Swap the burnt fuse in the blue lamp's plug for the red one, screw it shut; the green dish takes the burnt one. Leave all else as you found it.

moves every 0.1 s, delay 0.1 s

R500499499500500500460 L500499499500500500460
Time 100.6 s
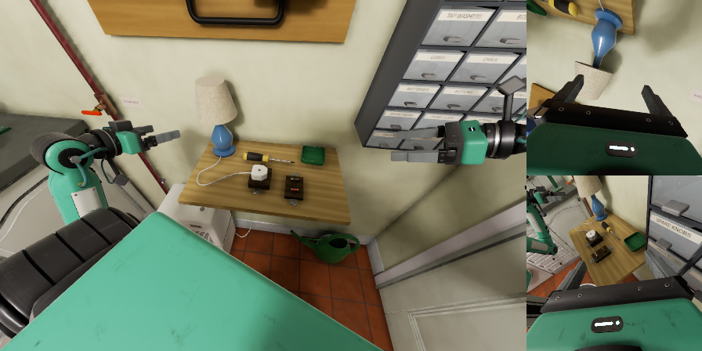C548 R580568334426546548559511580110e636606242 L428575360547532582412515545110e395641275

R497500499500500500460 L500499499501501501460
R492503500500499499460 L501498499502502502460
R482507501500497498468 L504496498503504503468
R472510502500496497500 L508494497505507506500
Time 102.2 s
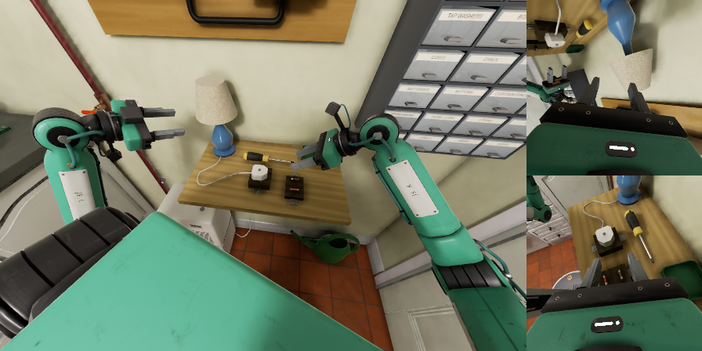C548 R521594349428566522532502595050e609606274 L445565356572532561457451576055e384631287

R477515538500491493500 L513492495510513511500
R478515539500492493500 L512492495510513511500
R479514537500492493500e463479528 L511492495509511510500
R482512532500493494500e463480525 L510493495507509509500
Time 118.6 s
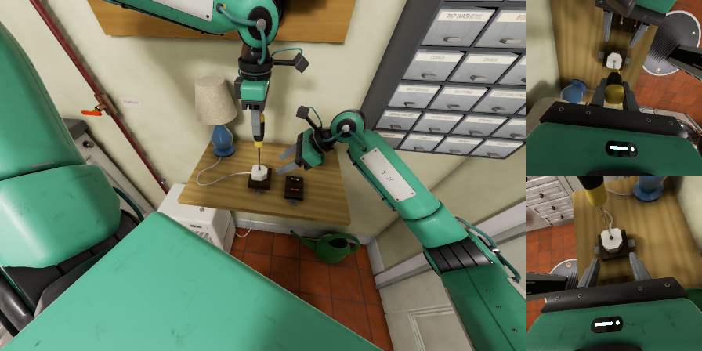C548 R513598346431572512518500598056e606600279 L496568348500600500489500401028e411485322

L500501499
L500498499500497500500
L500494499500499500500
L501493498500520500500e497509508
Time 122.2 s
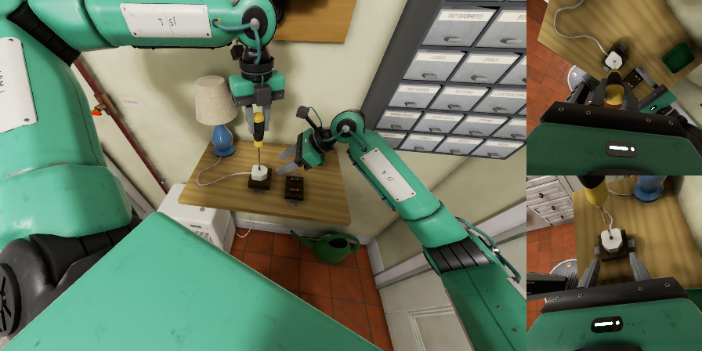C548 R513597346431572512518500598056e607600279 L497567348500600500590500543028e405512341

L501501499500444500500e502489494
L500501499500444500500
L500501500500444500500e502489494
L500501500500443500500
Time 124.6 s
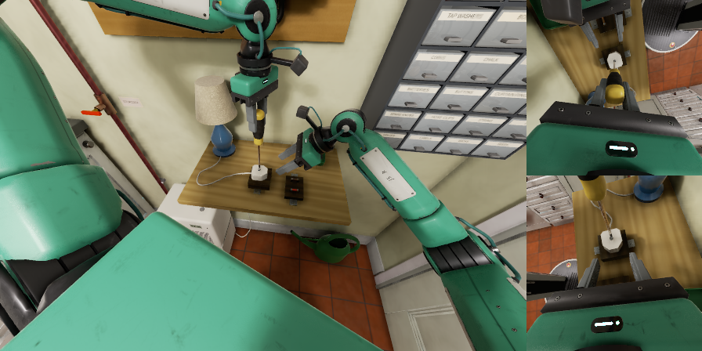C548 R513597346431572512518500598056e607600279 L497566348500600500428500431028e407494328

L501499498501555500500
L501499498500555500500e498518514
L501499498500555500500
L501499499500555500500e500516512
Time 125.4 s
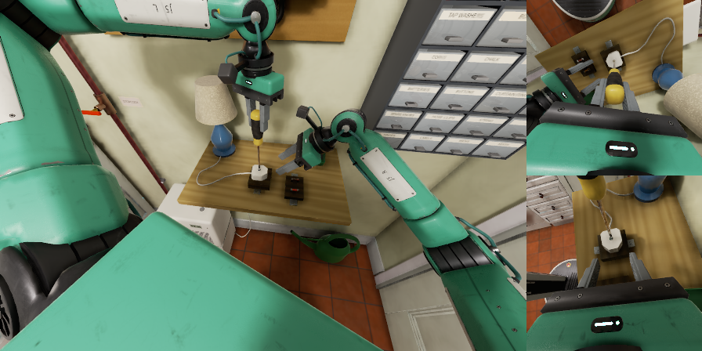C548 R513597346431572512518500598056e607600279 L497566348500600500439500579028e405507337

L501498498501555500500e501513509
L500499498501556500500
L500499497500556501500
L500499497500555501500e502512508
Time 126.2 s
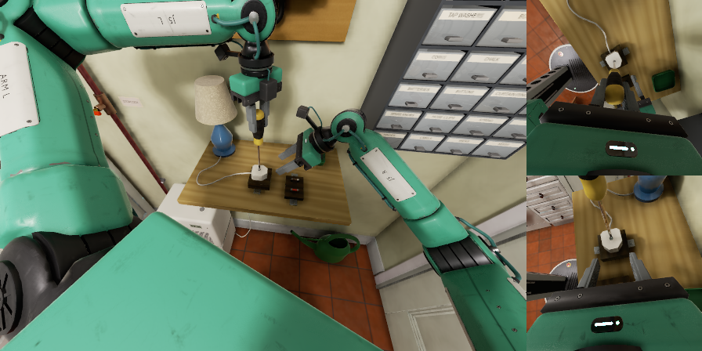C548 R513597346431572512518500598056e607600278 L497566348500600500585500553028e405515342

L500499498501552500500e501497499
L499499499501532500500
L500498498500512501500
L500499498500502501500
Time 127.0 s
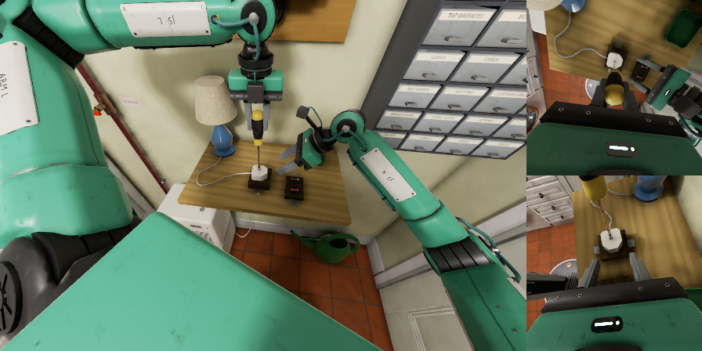C548 R513598346431572512518500598056e607600279 L497566347500600500600500493028e404515342

L501504498500488500500
L501502499500460500500
L501501499500447500500e502490495
L501501499500444500500
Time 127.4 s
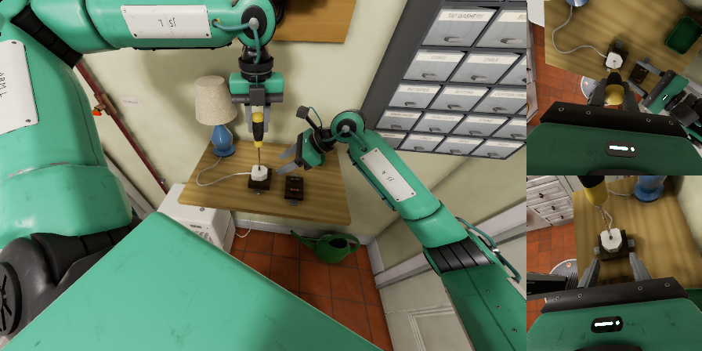C548 R513597346431572512518500598056e607600279 L497567347500600500597500524028e405512341

L501501499500443500500
L501501499500444500500e502488494
L500501499500444500500
L500501500500443500500e503489494
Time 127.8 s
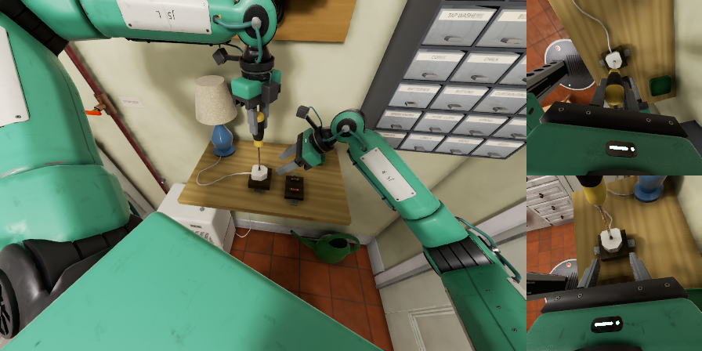C548 R513597346431572512518500598056e607600279 L497567348500600500548500588028e405506337

L500501500500443500500
L500501500500444500500
L500501499500444500500e505484491
L500501499500444500500
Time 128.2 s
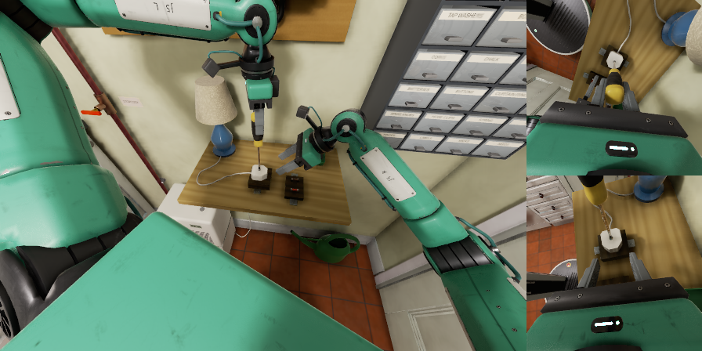C548 R513597346431572512518500598056e607600279 L497567348500600500476500597028e406501334

L500501499500444500500e507484490
L500501499500443500500
L500501499500444500500e506490493
L499501499500443500500e503495497
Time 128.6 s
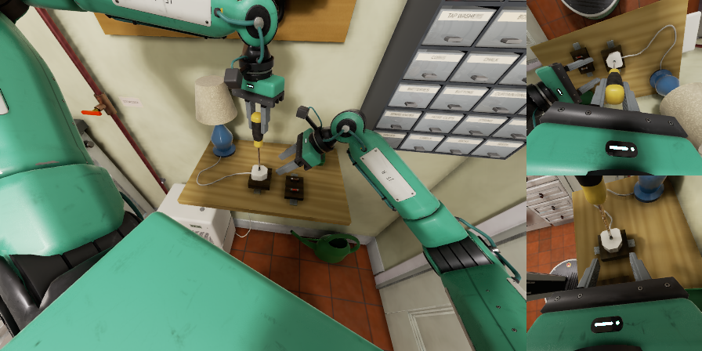C548 R513598346431572512518500598056e607600279 L497567348500600500412500547028e408494329

L499501499500443500500e501500501
L499501499500444500500e502499501
L500501499500444500500e502499501
L500501498500444500500e502500501
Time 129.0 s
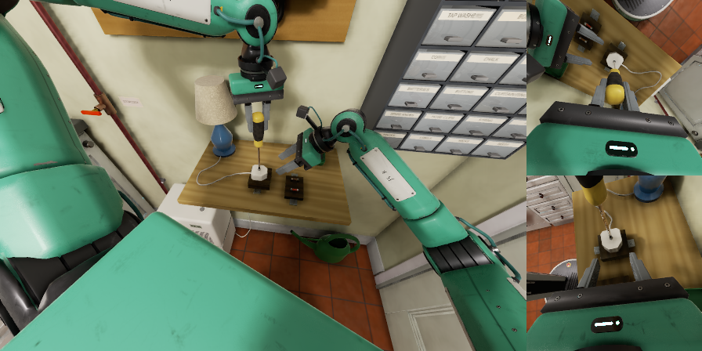C548 R513597346431572512518500598056e606600279 L497567348500600500410500456028e408493328

L500501498500444500500e502498499
L500500498500447499500
L500497498500464500500
L501493499500486500500
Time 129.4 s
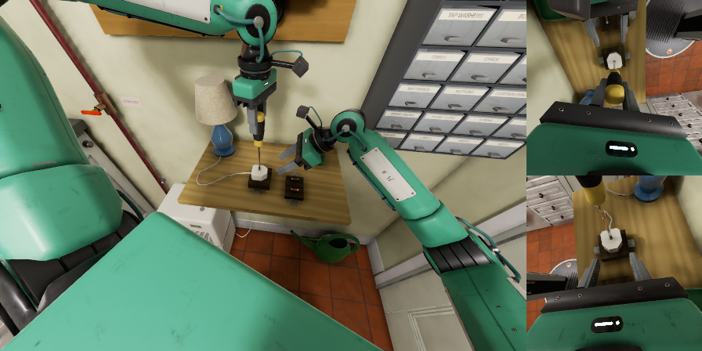C548 R513597346431572512518500598056e607600279 L497567348500600500466500406028e409489324

L501493499500517500500e498508507
L500496499501542500500e494518516
L500499500501553500500e495520518
L501499499500555500500
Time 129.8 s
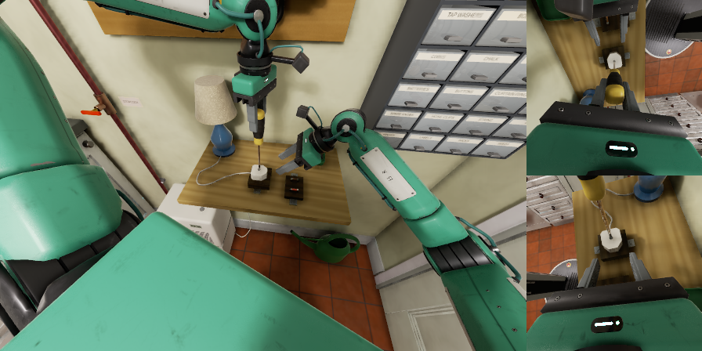C548 R513597346431572512518500598056e606600279 L497566348500600500436500423028e407495329

L501499498500555500500e498518514
L501499498501555500500
L501499498501555500500e499517513
L501499498500555501500
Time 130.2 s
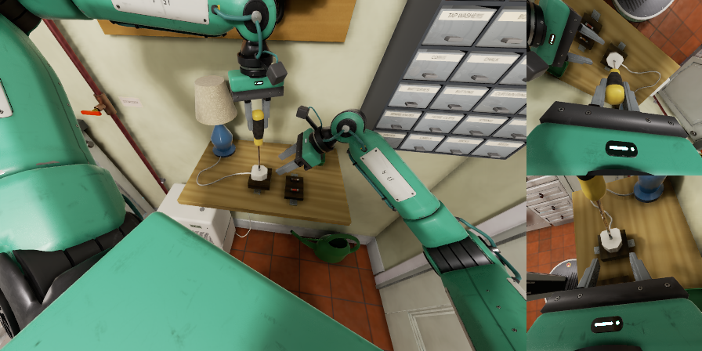C548 R513597346431572512518500598056e607600279 L497566348500600500400500496028e405502334

L501499498500555501500e501516512
L502499498500555500500
L501499498500556500500
L500498498500556500500
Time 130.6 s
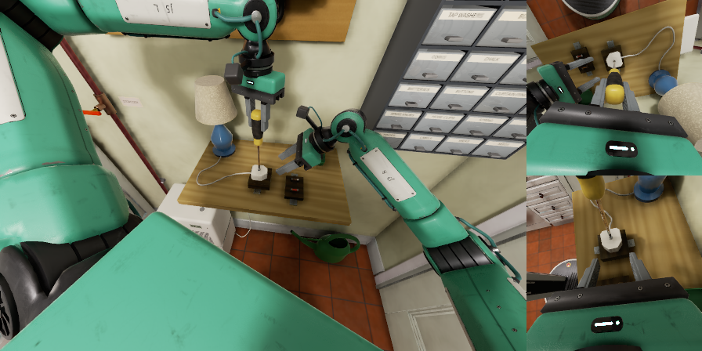C548 R513597346431572512518500598056e607600279 L497566348500600500423500564028e405506337

L500499498500555500500
L501499498501555500500
L501499497501555500500e501513509
L500499497500556500500
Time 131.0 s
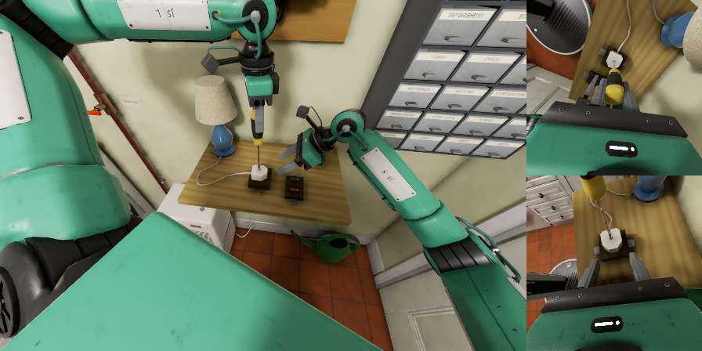C548 R513597346431572512518500598056e607600279 L497566348500600500496500600028e405510339

L500499498500555500500e501513508
L500499498500555500500
L500499498500555501500e502501501
L500499498500555501500
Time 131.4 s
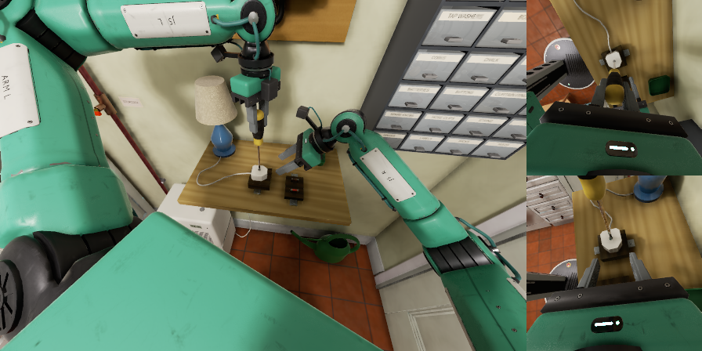C548 R513598346431572512518500598056e607600278 L497566347501600500571500570028e405516342

L500498498501556500500e501498499
L499498498500552500500
L499498498500532500500
L500499499500511500500
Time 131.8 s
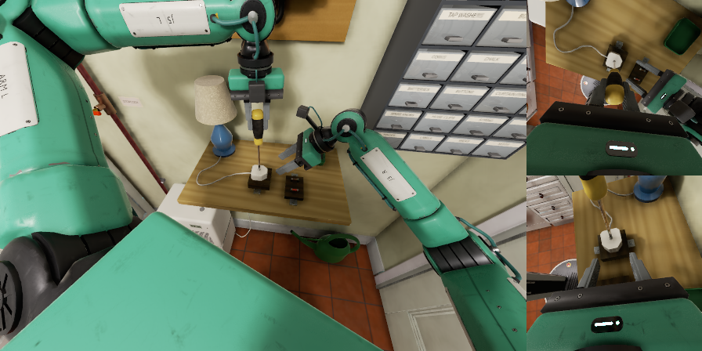C548 R513597346431572512518500598056e607600279 L497565347500600500600500490028e404515342

L501499499
hold
L501500498501502500500
L500503498501509500500
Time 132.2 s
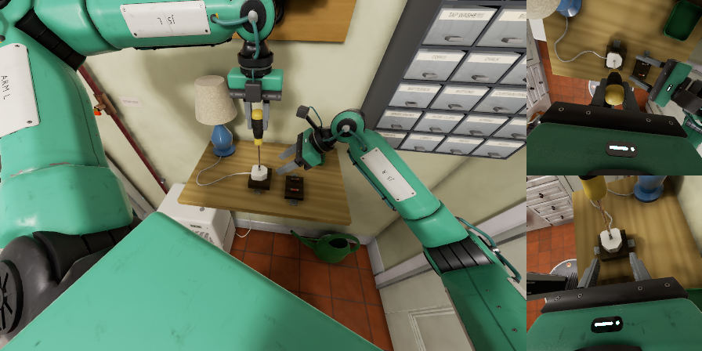C548 R513597346431572512518500598056e607600279 L497566347500600500599500486028e404515342

L500506499500510500500
L500504499500487500500
L501502499500460500500
L501502499500447500500e503491496
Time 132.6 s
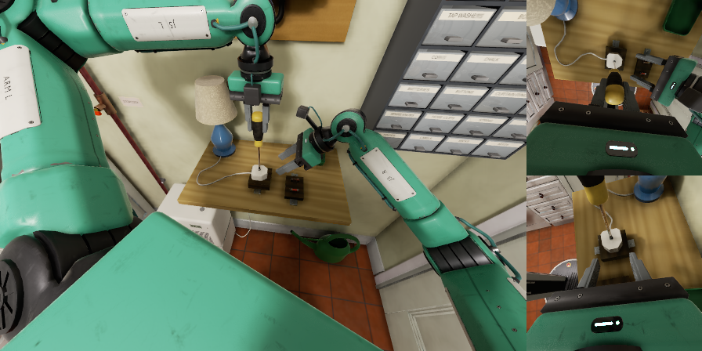C548 R513597346431572512518500598056e607600279 L497567347500600500600500495028e404514341

L501502499500444500500
L501502500500444500500e503490496
L501502500500443500500
L501502500500443500500
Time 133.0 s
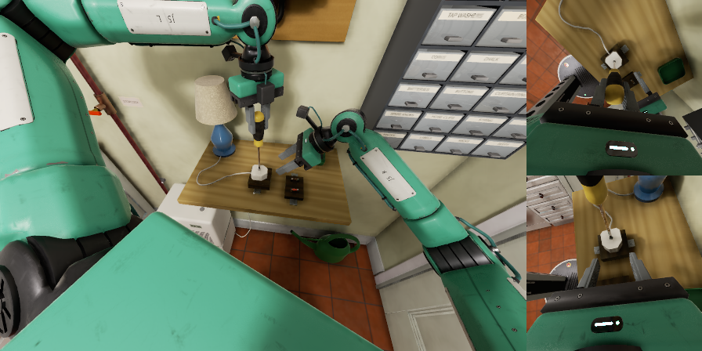C548 R513597346431572512518500598056e607600279 L497567348500600500572500570028e405509339

L501502499500444500500e503488494
L500502499500444500500
L500502500500444500500e503488493
L500502500500443500500
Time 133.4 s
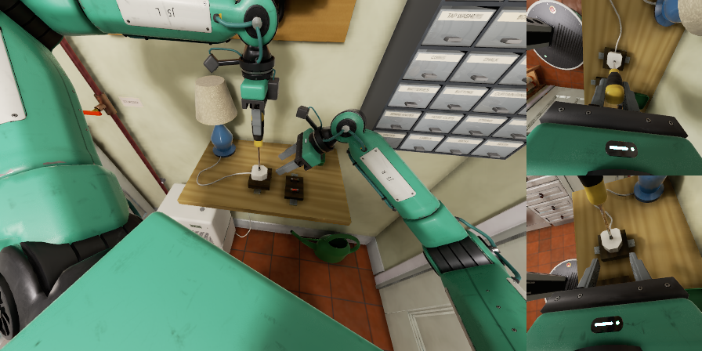C548 R513598346431572512518500598056e606600279 L497567348500600500496500600028e406503335

L500502499500443500500
L500502499500443500500e505485491
L500502499500444500500
L499502499500444500500
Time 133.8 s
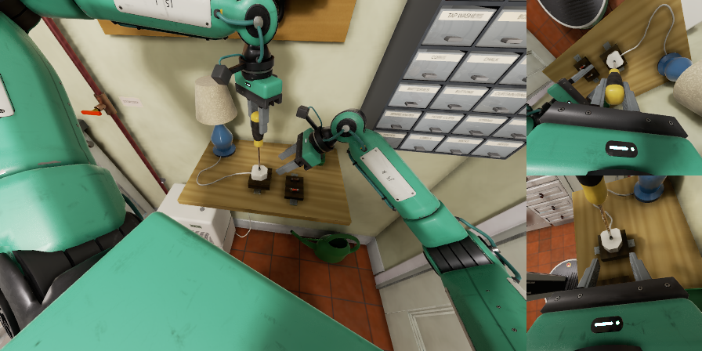C548 R513597346431572512518500598056e607600279 L497567348500600500423500564028e407496331

L499502499500444500500e505490493
L499502499500443500500e503497498
L499501499500444500500e502501502
L500501499500444500500e502499501
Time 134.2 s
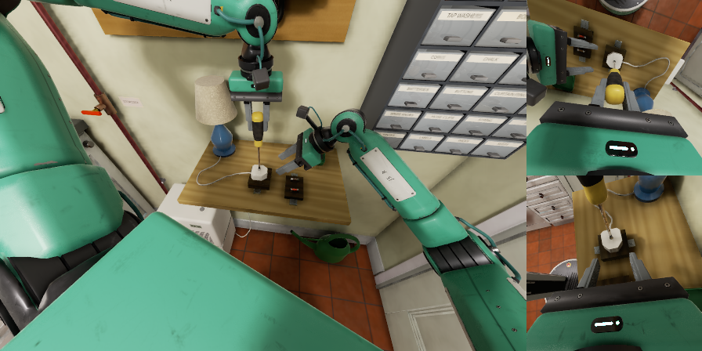C548 R513597346431572512518500598056e606600279 L497567348500600500400500496028e408493328

L500502498500443500500e502499501
L500501498500443500500
L500501498500447500500e507486490
L500497498500464500500
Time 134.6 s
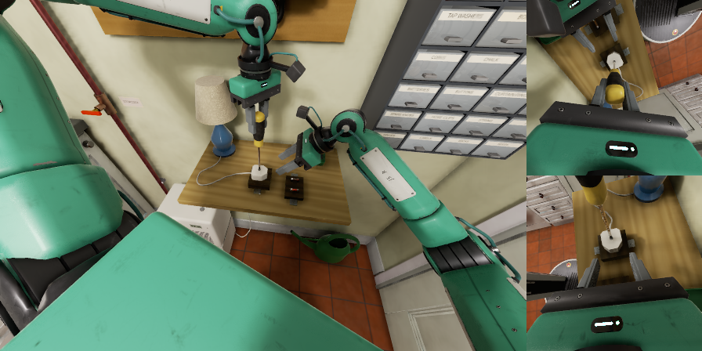C548 R513597346431572512518500598056e607600279 L497567348500600500444500417028e409490325

L500494498500487500500
L500494499500517500500
L501496499501542500500
L501498499501553500500e495520518
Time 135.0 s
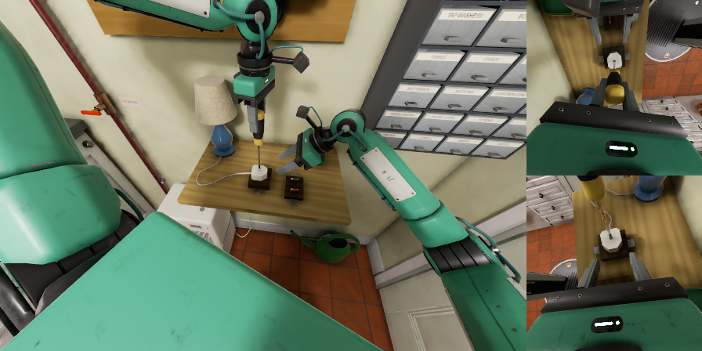C548 R513597346431572512518500598056e606600279 L497566348500600500445500417028e408491326

L501499499500555500500
L501500499500555500500e497520516
L501499498501555500500
L501499498501555500500e499517513
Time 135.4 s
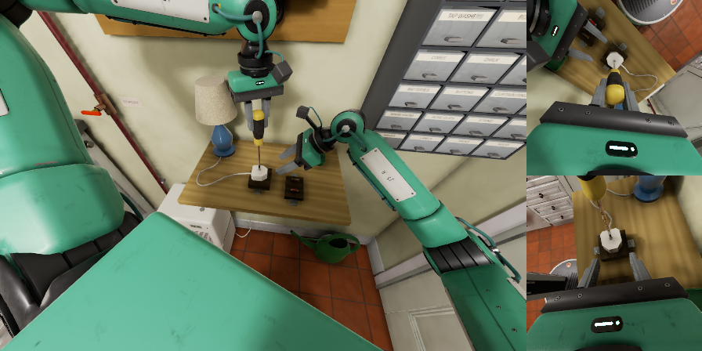C548 R513597346431572512518500598056e607600279 L497566348500600500401500485028e406499332

L501499498500555501500
L501499498500555501500e501516512
L502499498500555500500
L501499498500556500500
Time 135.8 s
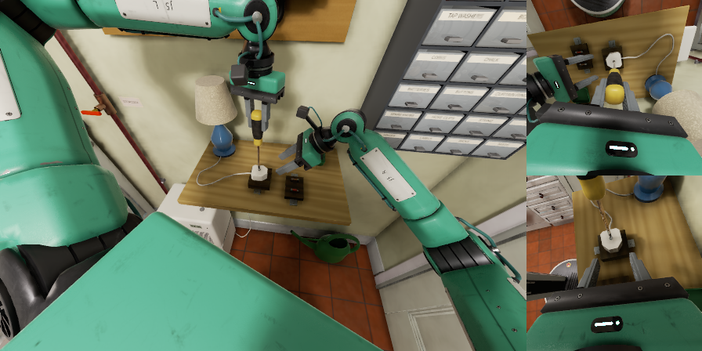C548 R513597346431572512518500598056e607600279 L497566348500600500416500554028e405504336

L501498497500555500500
L500498497500555500500
L500499498500555500500
L500499498500556500500e501514509
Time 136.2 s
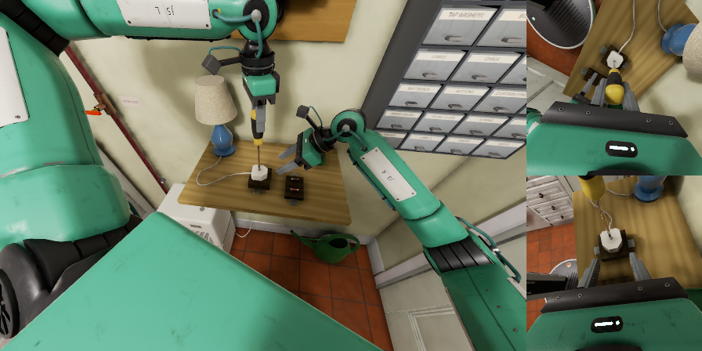C548 R513597346431572512518500598056e607600279 L497565348500600500495500600028e405509339

L500499498500555500500
L500499498500555500500
L500499497501555500500e501512508
L500499497501555500500e501505504
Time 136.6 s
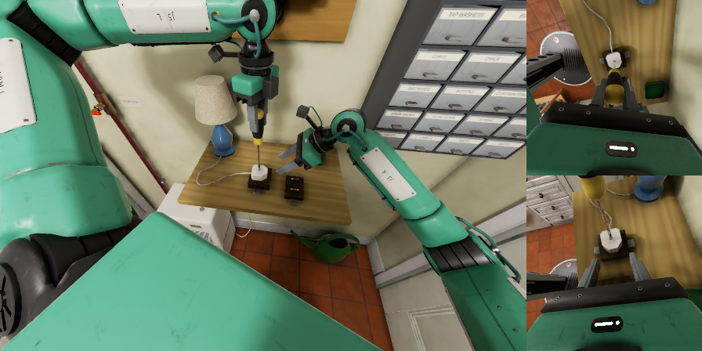C548 R513597346431572512518500598056e607600279 L497565347500600500571500571028e405515342

L500499498500555500500
L500498499500555500500e501498499
L500499499500552501500
L500499498501533501500
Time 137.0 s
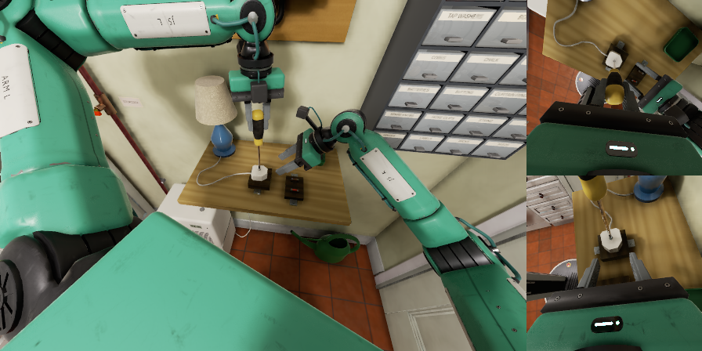C548 R513598346431572512518500598056e607600279 L497566347500600500600500496028e404515342

hold
hold
L500498499500500500500
hold
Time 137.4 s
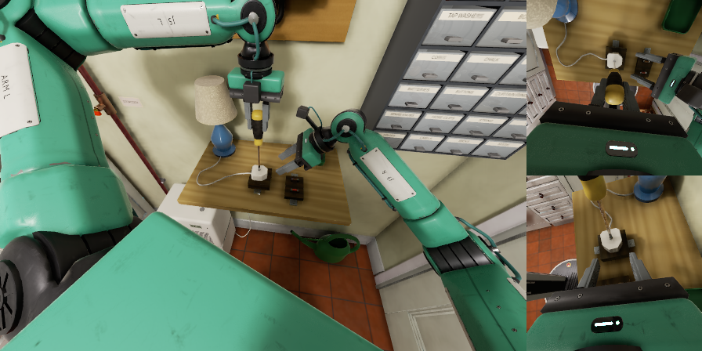C548 R513597346431572512518500598056e607600279 L497566347500600500597500477028e405515342

hold
L501503498500508500500
L501506498500511500500
L501504498500488500500
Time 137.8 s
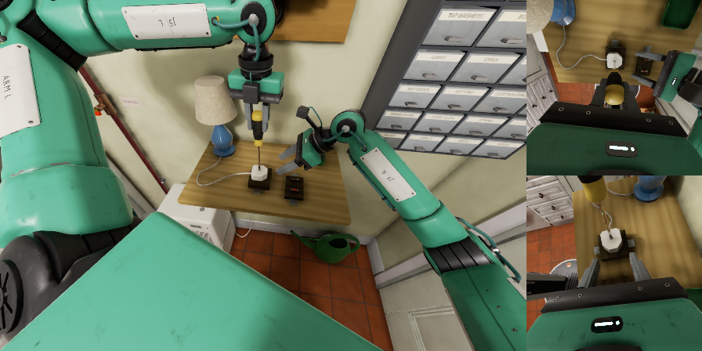C548 R513597346431572512518500598056e607600279 L497567347500600500595500468028e405516343

L501501498500460500500
L501501499500447500500
L501501499500444500500e501490495
L501501499500443500500
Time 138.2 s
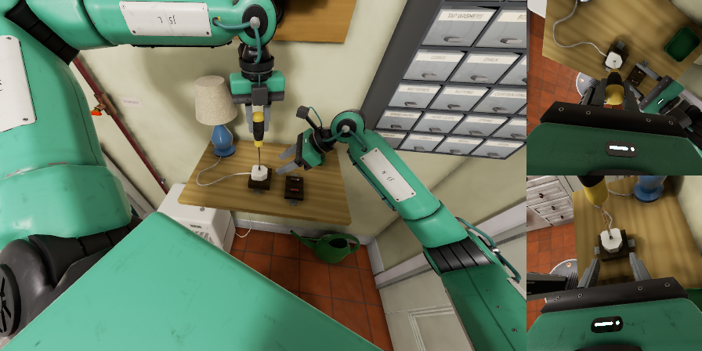C548 R513597346431572512518500598056e607600279 L497567347500600500597500526028e405512341

L501501499500443500500e502490495
L500501499500444500500
L500501499500444500500
L500501500500443500500e503487493
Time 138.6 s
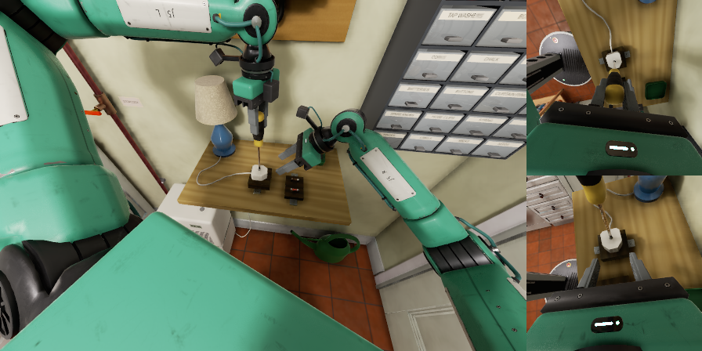C548 R513597346431572512518500598056e606600279 L497567348500600500546500589028e405507338

L500501500500443500500
L500501500500444500500
L500501499500444500500e506484491
L500501499500444500500
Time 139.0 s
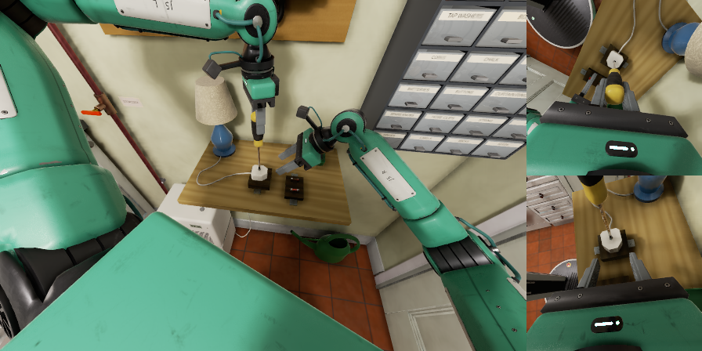C548 R513597346431572512518500598056e607600279 L497567348500600500464500593028e406500333

L500501499500443500500e507484489
L500501499500443500500
L500501499500444500500e505492495
L499501499500444500500e503497500
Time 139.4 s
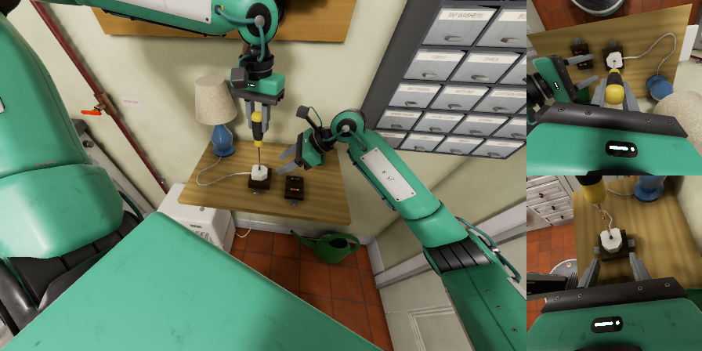C548 R513597346431572512518500598056e607600279 L497567348500600500407500536028e408493328

L499501499500443500500e501500501
L499501498500444500500e501501501
L500501498500444500500e501501502
L500501498500444500500e501501502
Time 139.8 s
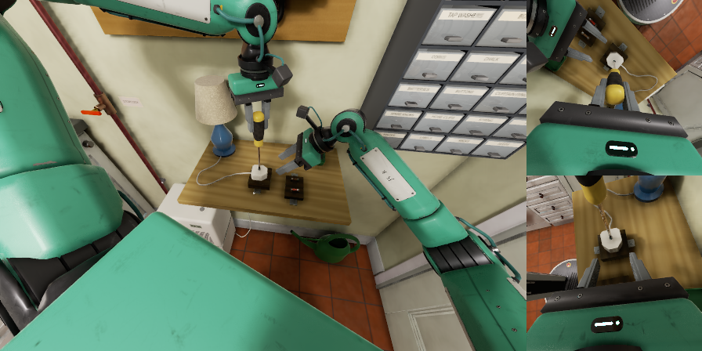C548 R513597346431572512518500598056e606600279 L497567348500600500416500445028e408493327

L500500498500448500500
L500497498500464500500e504492494
L500494498500486500500
L501493499500517500500
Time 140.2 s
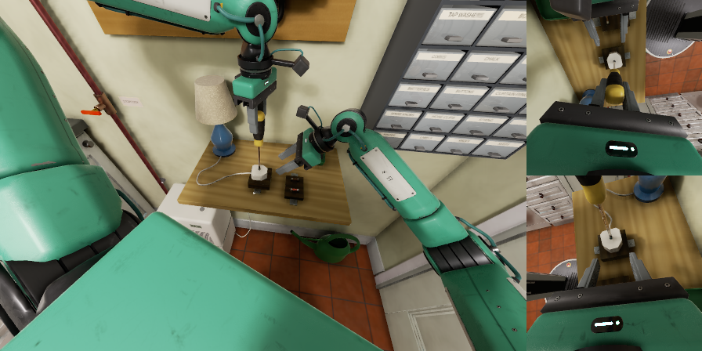C548 R513597346431572512518500598056e606600279 L497566348500600500454500411028e408490325

L501496499500543500500
L501499499500554500500e495520517
L501499499500555500500
L501499499500554500500e497518515
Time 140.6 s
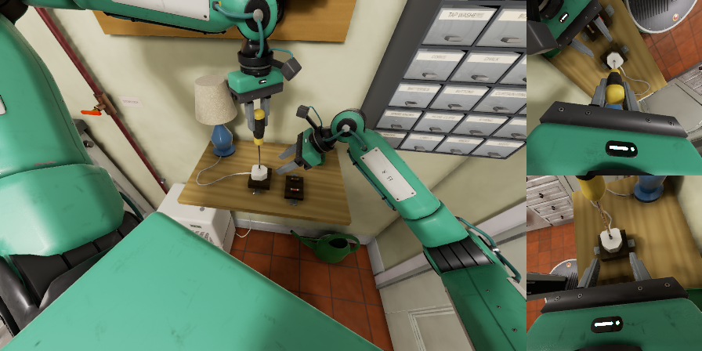C548 R513597346431572512518500598056e607600279 L497565348500600500407500464028e406497331

L501499498501555500500
L501499498501555500500e499516512
L501499498500555500500
L501499499500555500500
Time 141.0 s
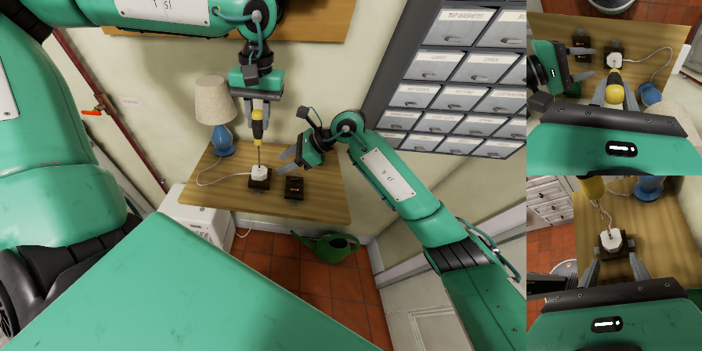C548 R513597346431572512518500598056e607600279 L497565348500600500410500544028e405504336

L501499498501556500500
L501498497501556500500
L501499497500555500500e501512509
L500499498500555501500
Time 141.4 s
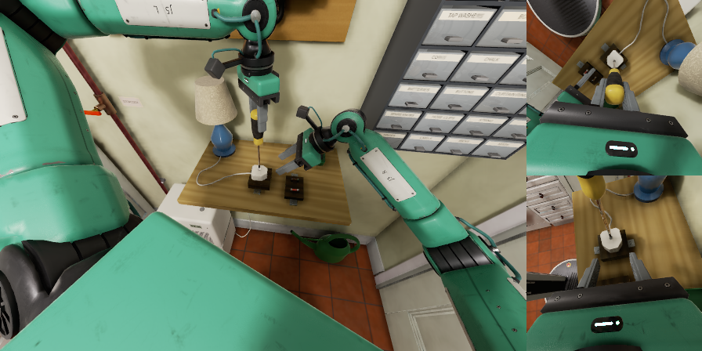C548 R513597346431572512518500598056e607600279 L497565348500600500473500596028e405509339

L500499498500556500500e502514509
L501499497500555500500
L500499498500555500500e502513508
L500499498501555500500
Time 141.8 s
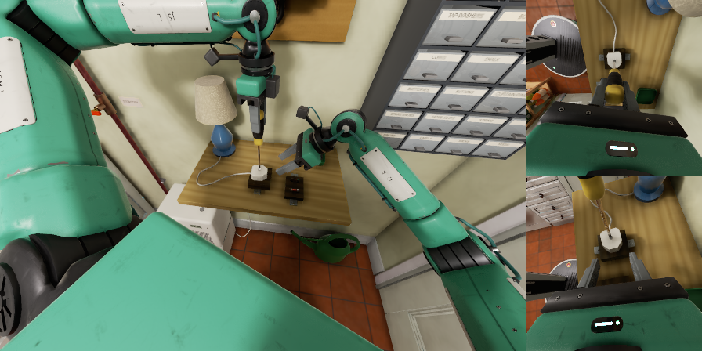C548 R513597346431572512518500598056e607600279 L497565347500600500554500584028e405514342

L500499498501555500500e501503502
L500498498500555501500
L500498498500556501500e501499500
L499499498500556500500
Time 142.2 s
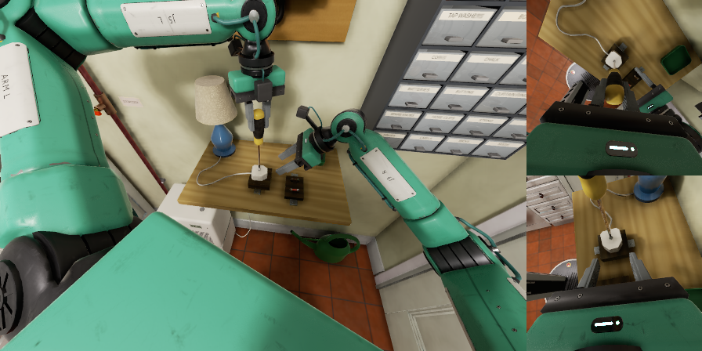C548 R513597346431572512518500598056e607600279 L497565347500600500599500517028e405515342

L499499498501552500500
L500499499501532500500
L501499499500511500500
L501498498500502500500
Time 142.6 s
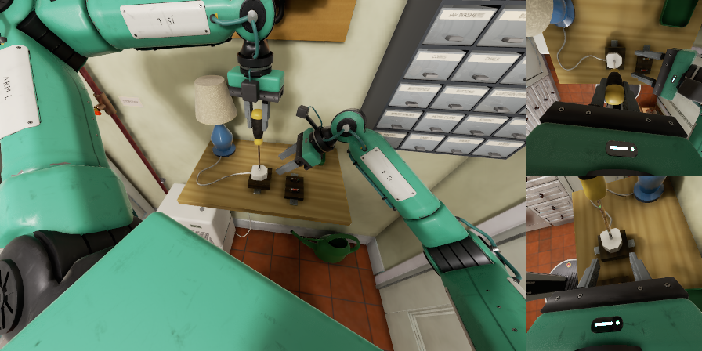C548 R513597346431572512518500598056e607600279 L497565347500600500595500468028e404516342

hold
L500499498500501500500
L500503499500508500500e501498500
L500506499500511500500e501493497
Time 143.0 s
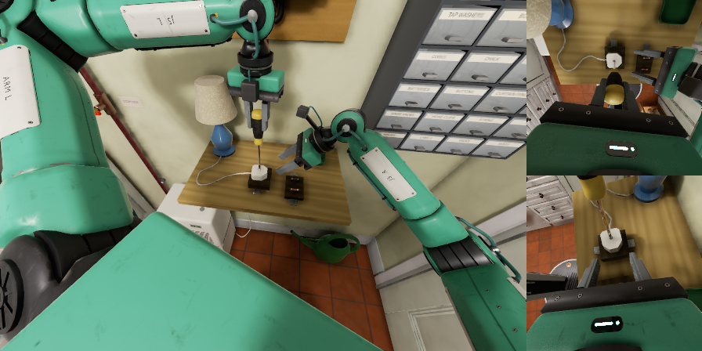C548 R513597346431572512518500598056e607600279 L497566347500600500593500463028e404516342

L500504498500489500500
L501502498500462500500
L501501499500449500500
L501501499500446500500e503490495
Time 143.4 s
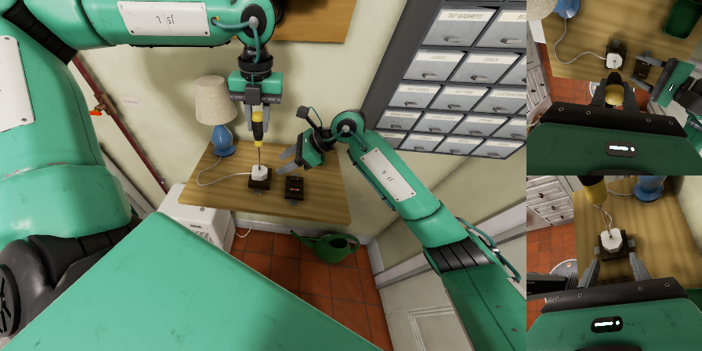C548 R513597346431572512518500598056e607600279 L497567347500600500600500503028e404510339

L501501499500446500500
L501501499500447500500
L501501499500447500500e503494498
L501501499500446500500
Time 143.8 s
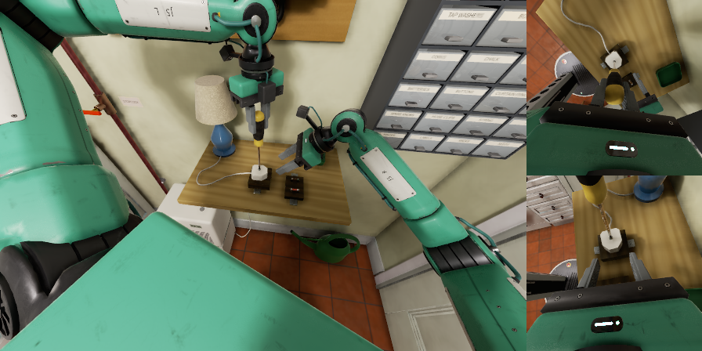C548 R513597346431572512518500598056e606600279 L497567347500600500568500574028e405506337

L500501500499446500500e503491496
L500501500500447500500
L500501499500447500500
L500500499500446500500e505486491
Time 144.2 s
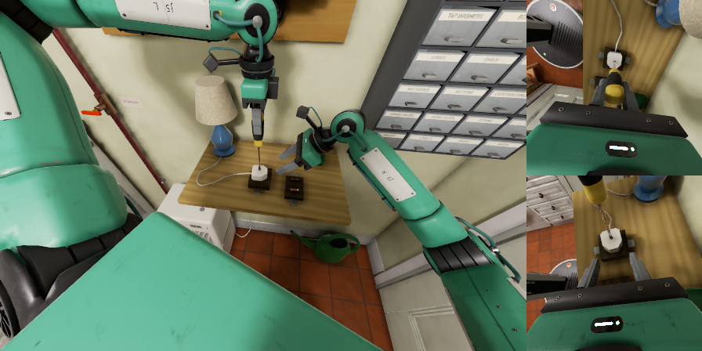C548 R513597346431572512518500598056e607600279 L497567348500600500494500600028e406500333

L500500499500447500500
L500499499500447500500
L500499499500447500500e507483489
L500498499500447500500e506489493
